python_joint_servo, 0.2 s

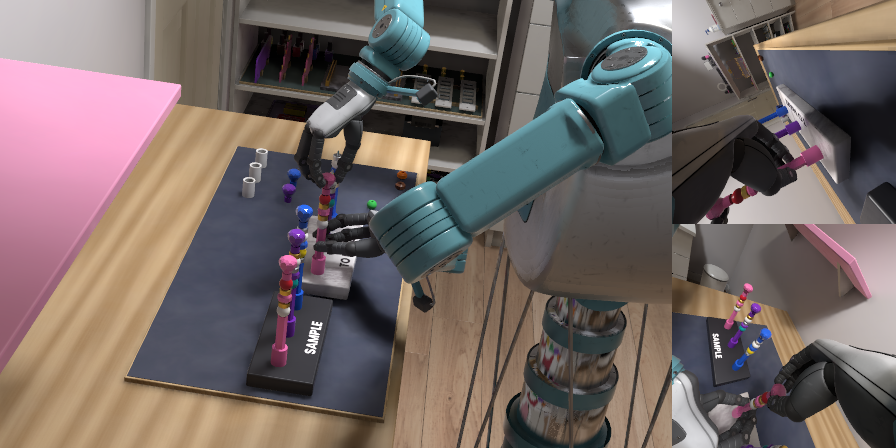R joints 96 18 -105 115 48 -61 74, 420 36 197, -1 0 -100, 80 60 0, 16, tips 15 31 124, 21 62 125, 4 61 126. L joints 65 31 -124 114 -44 -61 36, 416 35 82, 93 0 -37, 0 100 0, 5, tips 13 -36 123, 20 -56 125, 3 -56 126. Torso joints 346. Base. Camera 305 1497 939, 6 -87 -49, -99 -12 10
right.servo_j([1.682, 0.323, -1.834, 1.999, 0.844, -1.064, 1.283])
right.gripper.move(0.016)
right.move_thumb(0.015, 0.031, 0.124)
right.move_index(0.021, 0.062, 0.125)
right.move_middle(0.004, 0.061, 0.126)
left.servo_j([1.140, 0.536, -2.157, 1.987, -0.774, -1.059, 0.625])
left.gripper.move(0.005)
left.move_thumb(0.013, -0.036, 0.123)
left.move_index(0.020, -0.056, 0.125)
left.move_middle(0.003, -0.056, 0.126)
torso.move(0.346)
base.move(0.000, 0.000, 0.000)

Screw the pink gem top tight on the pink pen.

right.servo_j([1.638, 0.190, -1.792, 1.967, 0.804, -1.432, 1.714])
right.gripper.move(0.001)
right.move_thumb(0.015, 0.037, 0.123)
right.move_index(0.021, 0.057, 0.124)
right.move_middle(0.004, 0.058, 0.124)
left.servo_j([1.135, 0.534, -2.161, 1.978, -0.774, -1.056, 0.628])
left.gripper.move(0.000)
left.move_thumb(0.016, -0.067, 0.108)
left.move_index(0.019, -0.035, 0.115)
left.move_middle(0.005, -0.044, 0.119)
